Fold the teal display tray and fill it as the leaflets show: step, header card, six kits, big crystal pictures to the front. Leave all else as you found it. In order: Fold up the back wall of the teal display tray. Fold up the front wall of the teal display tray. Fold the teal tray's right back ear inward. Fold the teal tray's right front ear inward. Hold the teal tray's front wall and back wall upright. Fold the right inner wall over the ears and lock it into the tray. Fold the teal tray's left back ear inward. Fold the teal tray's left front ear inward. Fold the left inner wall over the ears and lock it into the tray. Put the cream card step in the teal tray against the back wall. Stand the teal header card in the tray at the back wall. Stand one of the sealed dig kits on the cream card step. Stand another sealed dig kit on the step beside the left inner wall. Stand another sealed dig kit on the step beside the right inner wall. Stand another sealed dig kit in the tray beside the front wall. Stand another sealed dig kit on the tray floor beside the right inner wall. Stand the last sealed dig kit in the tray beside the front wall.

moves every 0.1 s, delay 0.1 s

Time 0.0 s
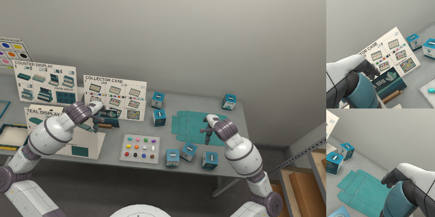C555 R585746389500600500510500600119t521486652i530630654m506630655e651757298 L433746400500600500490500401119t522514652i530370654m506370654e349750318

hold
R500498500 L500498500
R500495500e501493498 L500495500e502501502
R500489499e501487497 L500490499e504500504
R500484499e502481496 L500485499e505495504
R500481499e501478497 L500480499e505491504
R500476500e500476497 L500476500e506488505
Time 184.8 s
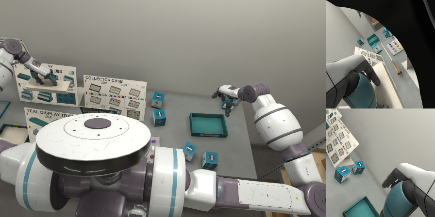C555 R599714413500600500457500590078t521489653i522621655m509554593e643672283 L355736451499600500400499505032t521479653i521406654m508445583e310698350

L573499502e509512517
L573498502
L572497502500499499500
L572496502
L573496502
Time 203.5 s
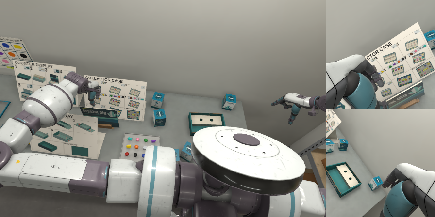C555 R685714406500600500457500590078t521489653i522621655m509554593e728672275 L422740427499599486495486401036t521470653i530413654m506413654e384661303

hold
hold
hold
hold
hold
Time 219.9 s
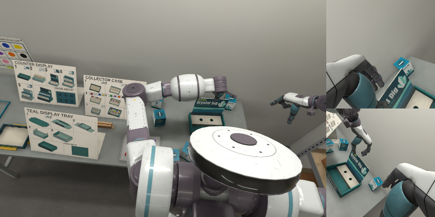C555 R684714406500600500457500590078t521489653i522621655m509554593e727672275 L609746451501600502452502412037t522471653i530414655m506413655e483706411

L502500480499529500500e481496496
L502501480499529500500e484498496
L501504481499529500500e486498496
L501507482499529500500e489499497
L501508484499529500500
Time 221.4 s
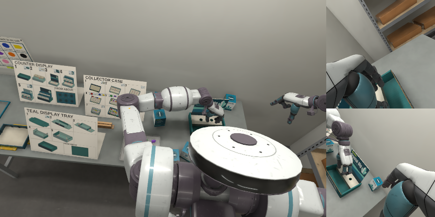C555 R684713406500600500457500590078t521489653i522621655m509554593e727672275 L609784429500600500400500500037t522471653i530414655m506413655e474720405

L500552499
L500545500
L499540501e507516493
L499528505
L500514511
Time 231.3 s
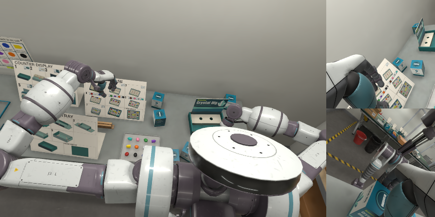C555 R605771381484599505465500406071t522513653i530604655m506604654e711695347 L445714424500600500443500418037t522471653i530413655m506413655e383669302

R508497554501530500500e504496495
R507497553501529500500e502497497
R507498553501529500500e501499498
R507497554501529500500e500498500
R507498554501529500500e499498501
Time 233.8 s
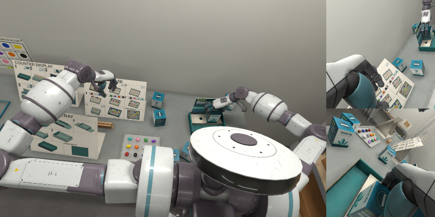C555 R619785452499599517400500494071t522513653i530604655m506604654e703701357 L446714424500600500443500418037t522471653i530413655m506413655e383669302

R500501501
hold
R500500499
Rt499508500i500495500m500497500
Rt500503500i500498500m500499500
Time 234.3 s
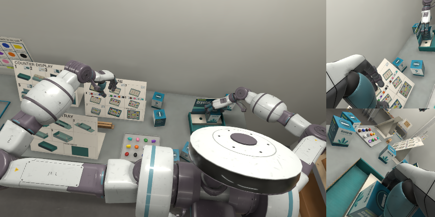C555 R619786452499599517400500494071t522513653i530604655m506604654e703701357 L446714424500600500443500418037t522471653i530413655m506413655e383669302

Rt500499500i500501500m500501500
R500499500
R500497500i500501500m500501500
R500493500t500499500i500501500m500501500
R500488500t500497500i500503500m500503500
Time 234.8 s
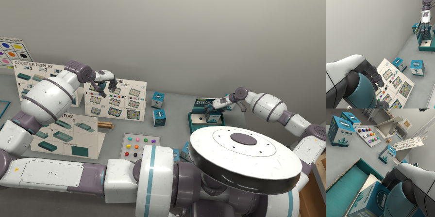C555 R619785452499599517400500494075t521511653i530606655m506606654e703701357 L446714424500600500443500418037t522471653i530413655m506413655e383669302

R500479500t500493500i500506500m500506500
R500473500t500495500i500504500m500504500e504486499
R500479500
Rt500500501
Rt500501500
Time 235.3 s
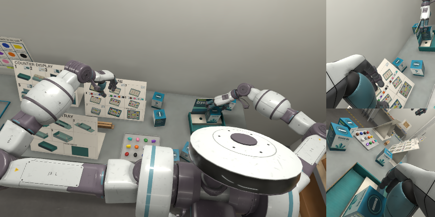C555 R619776452499598518400500494085t521505653i530611655m506611654e705696357 L446714424500600500443500418037t522471653i530413655m506413655e383669302

Rt500501500
hold
hold
R500474500t500498500i500501500m500501500
R500447501t500495500i500505500m500505500e506479498
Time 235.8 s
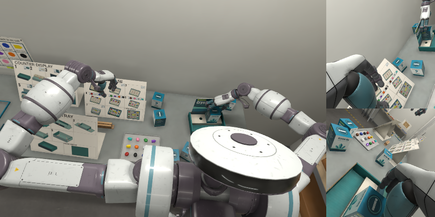C555 R619776452499599517400500494084t521506653i530611655m506611654e705697357 L446714424500600500443500418037t522471653i530413655m506413655e383669302

R502429503t500493500i500507500m500507500e507471498
R505436505t500494500e504474500
R518451519499503499500e501480503
R531466535499507498500e496485507
R541485545499509497500e493492511
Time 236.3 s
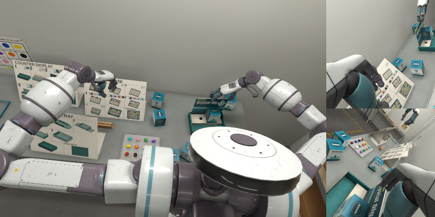C555 R622748455500598518400501495099t521498653i530617655m506618654e707685356 L445714424500600500443500418037t522471653i530413655m506413655e383669302

R545495549500509496500e490495513
R546505549500510496500e487499516
R544510548501510496500e485501517
R540523543501509496500e483507518
R535539537501507496500e482514518
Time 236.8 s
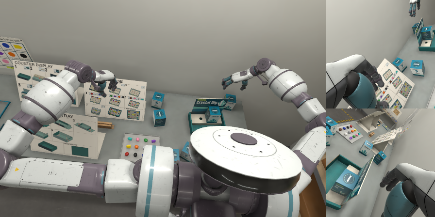C555 R645745477507599515401505512099t521498653i530617655m506618654e702683364 L446714424499600500443500418037t522471653i530413655m506413655e383669302

R525551527501504497500e483520515
R516555518e485524511
R508551508e489522506
R503540502
R500522500
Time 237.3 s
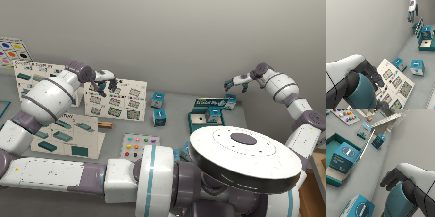C555 R657768488511598514402508518099t521498653i530617655m506618654e694693371 L446714425499600500443500418037t522471653i530413655m506413655e383669302

R499510499
hold
hold
hold
hold
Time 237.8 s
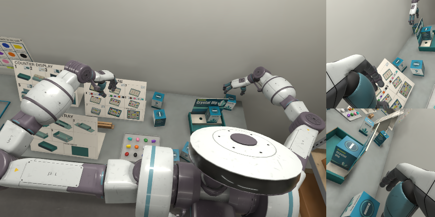C555 R657774488512598515402509518099t521498653i530617655m506618654e693696371 L446714424500600500443500418037t522471653i530413655m506413655e383669302

R502520500t500502500i500498500m500498500
R503539499t500505500i500495500m500495500
R503546499i500498500m500498500
R503533501t500501500m500499500e493514503
R502522501t500501500i500499500m500499500e494507503
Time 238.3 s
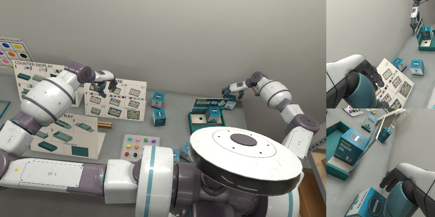C555 R658786488511598515402509518092t521502653i530614655m506614654e690702372 L446714424500600500443500418037t522471653i530413655m506413655e383669302

R501519498t500505500i500496500m500497500
R500511499t500501500i500499500m500498500
hold
Ri500501500
hold
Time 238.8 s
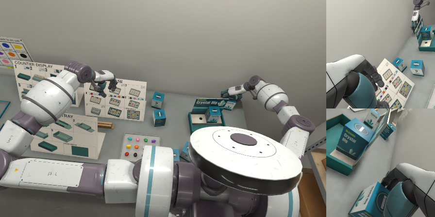C555 R659793488512598515402509518089t521504653i530613655m506613654e688705373 L446714424500600500443500418037t522471653i530413655m506413655e383669302

hold
Rt500503500i500497500m500496500
Rt500505500i500495500m500495500
Rt500505500i500495500m500495500
Rt500505500i500495500m500495500
Rt500504500i500495500m500495500
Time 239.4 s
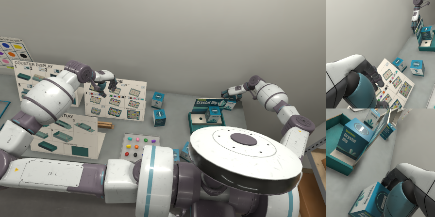C555 R658793488512598515402509518080t522507653i530609655m506608654e688705373 L446714424500600500443500418037t522471653i530413655m506413655e383669302

Rt500504500i500495500m500495500
Rt500499500i500495500m500500501
Rt500503500i500499500m500499500
Rt500508500i500497500m500498500
Rt500513500i500495500m500497499
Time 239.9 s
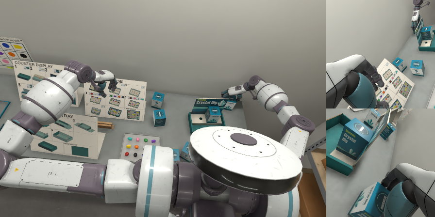C555 R659793488512598515402509518074t522510653i530604655m506604655e688705373 L446714424500600500443500418037t522471653i530413655m506413655e383669302

Rt500511500
Rt500511500i500493500m500495500
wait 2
R500493500m500496499
R500484500
R500470500
R500459500
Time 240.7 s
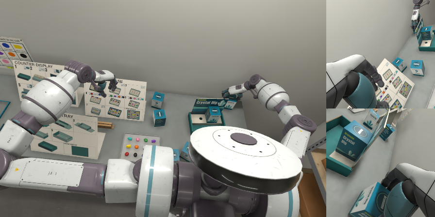C555 R659789488512598515402509518072t521512654i530603655m506604655e689704372 L446714425500600500443500418037t522471653i530413655m506413655e383669302

R499445500e512473497
R499435500e512467497
R500428499e512465497
R498428498e509468497
R497429497e508470497
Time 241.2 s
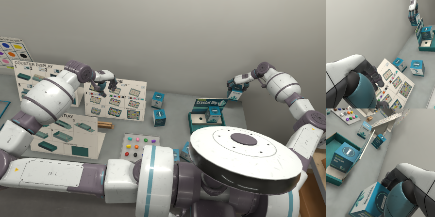C555 R658759488512598516402509518072t521512654i530603655m506604655e695690370 L446714424500600500443500418037t522471653i530413655m506413655e383669302

R492429496e506470498
R484434489499498500500e506472496
R474442481499496500500e507476494
R461464470500495500500e510485490
R450485461500495500500e511494488
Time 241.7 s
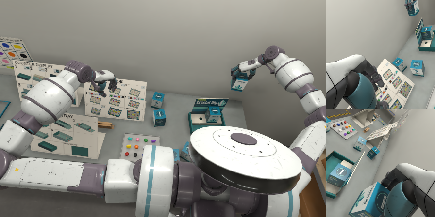C555 R650727483512598516402509515072t521512654i530603655m506604655e699676367 L446714424500600500443500418037t522471653i530413655m506413655e383669302

R444499456499494501500e510499489
R442500456499494501500e506499493
R442501456499494501500e503499496
R442500456499494501500t502511499e501498499
R442500456499494501500e498499503
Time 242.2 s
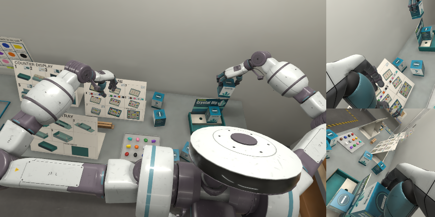C555 R621726463511598517401510505072t521512654i530603655m506604655e703674363 L446714424500600500443500418037t522471653i530413655m506413655e383669302

R443504456499494501500e495501506
R448513461500494501500e493504507
R456529466500494501500e492510508
R470551477499496501500e494521507
R482563487t499510500e495527504
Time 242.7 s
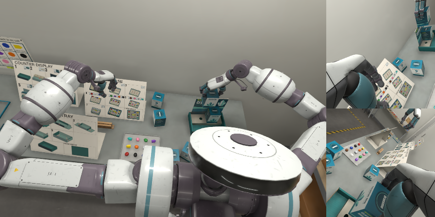C555 R595734444509598518401510495071t523512653i530604655m506604655e701675365 L445714424500600500443500418037t522471653i530413655m506413655e383669302

R493569495e496530501
R497568497e496529500
R499560498e497526501
R499546499e497520501
R500524500
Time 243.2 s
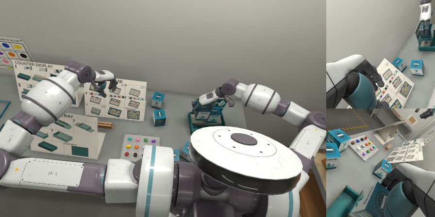C555 R591766442508598517401509495071t522512653i530604655m506604655e698688367 L446714424499600500443500418037t522471653i530413655m506413655e383669302

hold
hold
hold
hold
R497513512
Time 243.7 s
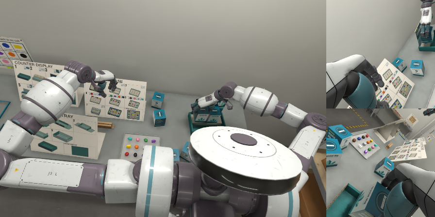C555 R591770442508598517401509495071t522512653i530604655m506604655e698691367 L446714424500600500443500418037t522471653i530413655m506413655e383669302

R495526521
R495533520
R497526513
R499519506e494507503
R500513501e497503502
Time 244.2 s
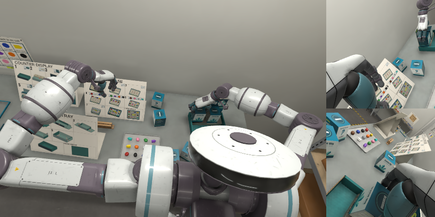C555 R590781449508598517401509494071t522512653i530604655m506604655e693697371 L446714425500600500443500418037t522471653i530413655m506413655e383669302

R501508500
R500507500
hold
hold
hold
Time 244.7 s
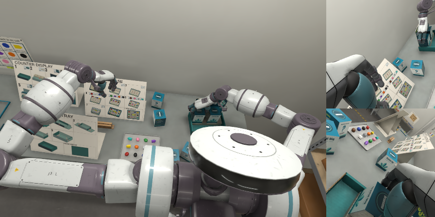C555 R590785450508598517401509495071t521512653i530604655m506604655e691699372 L446714424500600500443500418037t522471653i530413655m506413655e383669302

hold
Rt500508500i499495500m500497500
Rt500503500i500498500m500499500
R500499500t500499500i500501500m500501500
R500497500
R500493500t500499500i500501500m500501500
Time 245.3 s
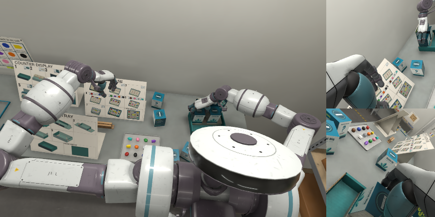C555 R590785450508598517401509495074t521510653i530605655m506605655e691699372 L446714424500600500443500418037t522471653i530413655m506413655e383669302

R500488500i500501500m500501500
R500479500t500497500i500503500m500503500
R500474500t500495500i500505500m500505500
R500479500t500496500
R500492500t500498500
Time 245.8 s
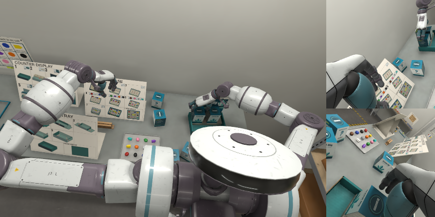C555 R590776450508598518401509495082t521506653i530609655m505609655e693696371 L446714424500600500443500418037t522471653i530413655m506413655e383669302

hold
hold
hold
R500472500t500496500i500504500m500504500e503484500
R499448496500501500500t500493500i500507500m500508500e507473499
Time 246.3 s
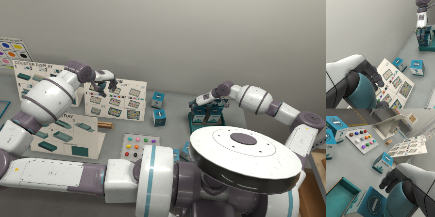C555 R590775450508598517401509495085t521505653i530610655m505610655e693695372 L446714424500600500443500418037t522471653i530413655m506413655e383669302

R494446481498505500500e510471495
R488474459494509499500i500504500e510484492
R484496444491513499500e511492491
R482508438490515500500e510497491
R482517434489516500500
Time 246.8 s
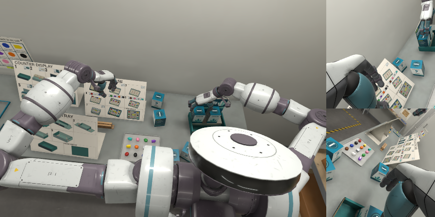C555 R584759433511599509401510508100t521498653i530618655m505618655e697685369 L445714424500600500443500418037t522471653i530413655m506413655e383669302

R482515435490516500500
R481515435490516501500
R482517434490516502500e505513492
R482516434490516503500e504516492
R483515437491516503500e503519492
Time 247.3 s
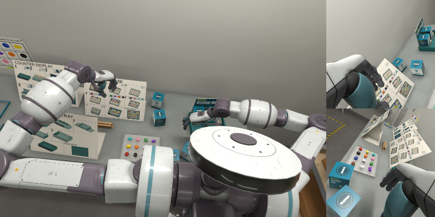C555 R574768400509599490407511534100t521498653i530618655m505618655e701689364 L446714424500600500443500418037t522471653i530413655m506413655e383669302

R486513447492513502500
R490509461494510502500
R494505479
R497503492498502501500
R499500500
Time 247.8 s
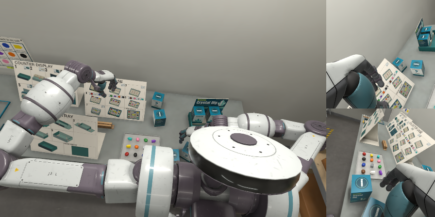C555 R567773379502598480413512549100t521498653i530618655m505618655e701698361 L446714424500600500443500418037t522471653i530413655m506413655e383669302

hold
hold
R507520505t500503500i500498500m500497500
R513538509t500504500i500496500m500495500
R512544507t500504500
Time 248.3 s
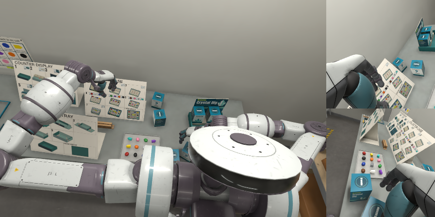C555 R568777381502598479413512548097t521500653i530617655m505617655e701699361 L445714424500600500443500418037t522471653i530413655m506413655e383669302

R506534504t499500500i500501500m501500500e499512496
R501525501t500504500i500498500m500499500
R499519500t500501500i500499500
R499511499i500501500m500499500
R500504500t500504500i500498500m500497500
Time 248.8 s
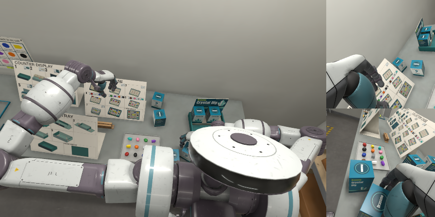C555 R571792382502598478413512548090t521504653i530614655m506613655e701706358 L446714424500600500443500418037t522471653i530413655m506413655e383669302

Rt500499500i500501500m500500499
Rt500503500i500498500m500499500
Rt500498500m500501500
Rt500503500i500497500m500496501
Rt500504500i500496500m500495500
Rt500504500m500495500
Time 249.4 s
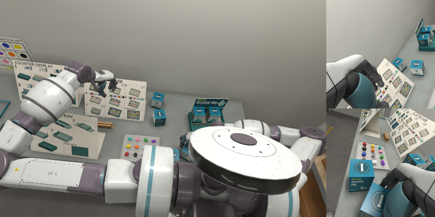C555 R571792382502598479413512548085t521506653i530612655m506610655e701706358 L446714424500600500443500418037t522471653i530413655m506413655e383669302

Rt500504500i500496500m500495500
Rt500503500i500496500m500495500
Rt500503500i500496500m500500499
Rt500499500i500496500m500502500
Ri500496500
Rt500500499i500501500m500499500
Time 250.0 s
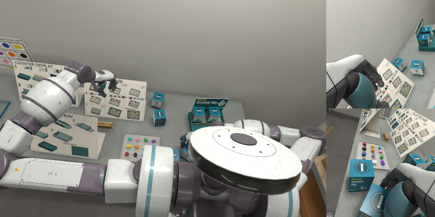C555 R571792382502598479413512548076t521509653i530606655m506607654e701706358 L446714424500600500443500418037t522471653i530413655m506413655e383669302

Rt500505500i500499500m500497500
Rt500509500i500496500m500496500
Rt500511500i500494500m500497500
hold
Rt500510499i500492499m500495499
hold
Rt501510500
Rt501511500
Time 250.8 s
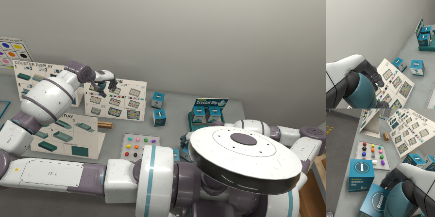C555 R571792382502598479413512548072t521512653i530604654m506604654e701706358 L446714424500600500443500418037t522471653i530413655m506413655e383669302

R500499500
R500493500
R500484500
R500472500
R500462500
R501448501e505471503
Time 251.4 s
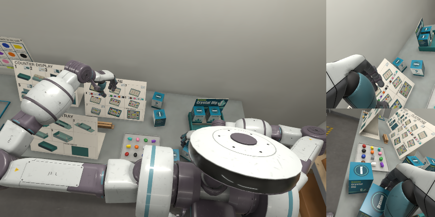C555 R571787382502598479413512549072t521512653i530604654m506604654e702704358 L446714424500600500443500418037t522471653i530413655m506413655e383669302

R501437502e506464504
R503431505500500499500e507460502
R506431508500501499500e507462498
R511438513500507500500e510466492
R515449517499515500500e513473487
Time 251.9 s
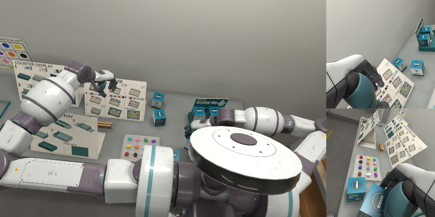C555 R572756384502598480414512549072t521512653i530604654m506604654e705687358 L446714424500600500443500418037t522471653i530413655m506413655e383669302

R520466522499523500500e514483483
R523477528500527500500e514488480
R527491530500529500500e514495479
R529497531500530500500e512498481
R530501529500530499500e510500483
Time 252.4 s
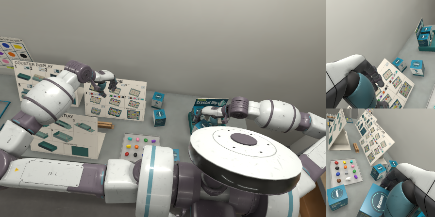C555 R582739395494598480438512578072t521512653i530604654m506604654e712678349 L446714424500600500443500418037t522471653i530413655m506413655e383669302

R530500528500529499500e509501485
R529499525500529499500e507500488
R530502522500529500500e506501489
R529500520501530499500e505500492
R530500520501530499500e503500494
